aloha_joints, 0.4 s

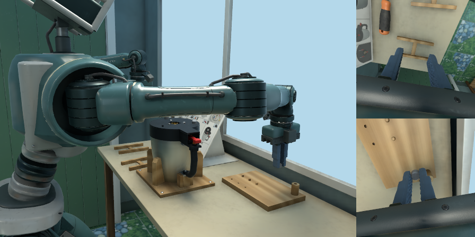R joints 93 28 -99 61 -86 82 -57, 607 -210 886, 5 0 -100, 100 0 5, 14. L joints 119 78 -104 123 -78 99 -45, 347 333 984, 0 1 -100, -100 0 0, 43. Torso joints 332. Base. Camera -63 -829 1207, 45 87 -21, 89 -46 1
[2.072, 1.361, -1.816, 2.149, -1.354, 1.728, -0.785, 0.39, 1.623, 0.483, -1.726, 1.063, -1.496, 1.434, -0.995, 0.13, 0.332, 0.000, 0.000, 0.000]

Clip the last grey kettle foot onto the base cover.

[2.074, 1.360, -1.815, 2.148, -1.352, 1.730, -0.785, 0.39, 1.769, 0.554, -1.719, 1.471, -1.422, 1.523, -0.653, 0.00, 0.331, 0.000, 0.000, 0.000]
